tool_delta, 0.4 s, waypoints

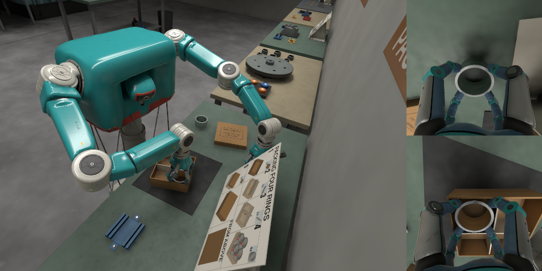R -29 715 572, 0 100 1, -57 0 82, 64, tips 0 -39 123, 39 0 123, 0 39 123, -39 0 123. L 299 725 664, 0 100 1, 34 1 -94, 62, tips 0 39 123, 38 0 123, 0 -37 123, -37 0 123. Base. Camera 766, 6 65 76, 100 -9 0

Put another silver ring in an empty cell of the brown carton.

R500500484500500500501t500500500i500500500m500500500r499500500 L500501471500500500485t500484496i477501493m500522493r523501493 B500500500
